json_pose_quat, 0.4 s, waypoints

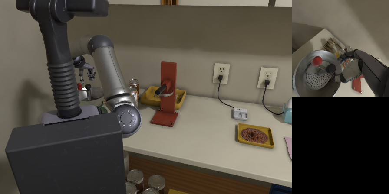R 609 -72 213, 3 3 -100, 65 -76 0, 44, tips 12 11 104, 20 67 105, 6 68 105, -9 34 55. Base. Camera -572 -48 671, 86 -25 -44, -28 -96 -2
{"arm": {"position": [0.609, -0.072, 0.213], "rotation": [0.009, -0.938, -0.346, -0.020], "gripper": 0.044, "thumb": [0.012, 0.011, 0.104], "index": [0.020, 0.067, 0.105], "middle": [0.006, 0.068, 0.105], "ring": [-0.009, 0.034, 0.055]}, "base": [0.000, 0.000, 0.000]}

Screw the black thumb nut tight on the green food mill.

{"arm": {"position": [0.571, -0.079, 0.244], "rotation": [0.064, -0.895, -0.425, -0.117], "index": [0.020, 0.068, 0.106], "middle": [0.006, 0.068, 0.106]}}
